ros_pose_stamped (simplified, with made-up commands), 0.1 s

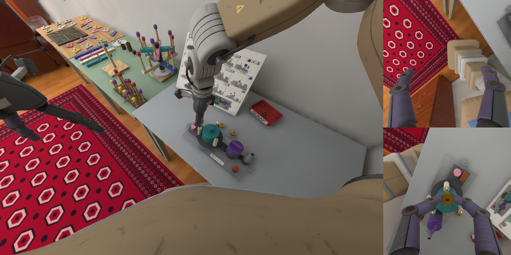R 354 -109 155, 1 0 -100, 92 -39 1, 18, tips 0 -17 146, 0 18 146. L 265 242 307, 0 0 -100, 0 -100 0, 126, tips 0 75 146, 0 -74 147. Base. Camera 67 -39 566, 53 -6 -84, -15 -99 -2
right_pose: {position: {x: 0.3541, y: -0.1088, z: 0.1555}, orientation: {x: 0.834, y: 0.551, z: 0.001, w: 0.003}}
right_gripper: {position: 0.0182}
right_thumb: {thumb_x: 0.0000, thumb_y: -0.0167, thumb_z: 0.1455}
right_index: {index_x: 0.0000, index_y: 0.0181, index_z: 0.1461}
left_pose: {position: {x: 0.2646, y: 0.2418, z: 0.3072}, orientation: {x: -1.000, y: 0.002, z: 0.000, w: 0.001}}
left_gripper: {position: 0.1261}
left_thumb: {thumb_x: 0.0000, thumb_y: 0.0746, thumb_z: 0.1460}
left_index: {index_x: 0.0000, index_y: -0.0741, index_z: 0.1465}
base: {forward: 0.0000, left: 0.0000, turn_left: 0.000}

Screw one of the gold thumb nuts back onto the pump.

right_pose: {position: {x: 0.3526, y: -0.1068, z: 0.1548}, orientation: {x: 0.823, y: 0.568, z: 0.000, w: -0.002}}
right_gripper: {position: 0.0036}
right_thumb: {thumb_x: 0.0000, thumb_y: -0.0014, thumb_z: 0.1385}
right_index: {index_x: 0.0000, index_y: -0.0058, index_z: 0.1361}
left_pose: {position: {x: 0.2649, y: 0.2422, z: 0.3072}, orientation: {x: -1.000, y: 0.002, z: 0.000, w: 0.001}}
base: {forward: 0.0001, left: 0.0001, turn_left: 0.000}
